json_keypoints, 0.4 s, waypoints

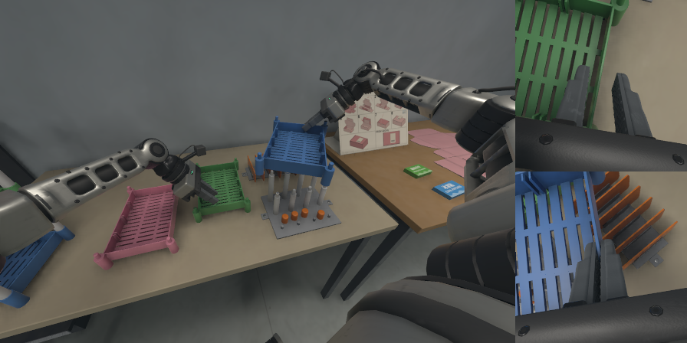R 518 -472 236, 48 47 -74, 71 -71 0, 3. L 510 -115 88, -15 -55 -82, -96 27 0, 24. Base. Head -30 37. Camera 115 -44 471, 69 -40 -61, -50 -86 0
{"right": {"points": [460.6, -529.0, 324.9, 509.6, -464.3, 235.9, 525.7, -480.3, 236.0]}, "left": {"points": [528.0, -48.4, 186.2, 488.6, -108.7, 87.7, 530.7, -120.4, 87.8]}, "base": [0.0, 0.0, 0.000], "head": [-0.527, 0.650]}

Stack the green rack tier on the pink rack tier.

{"right": {"points": [460.5, -529.4, 325.6, 510.1, -464.8, 236.9, 524.3, -479.0, 236.8]}, "left": {"points": [526.3, -46.5, 134.7, 487.0, -106.9, 36.2, 529.1, -118.5, 36.2]}, "base": [0.1, -0.1, 0.000]}
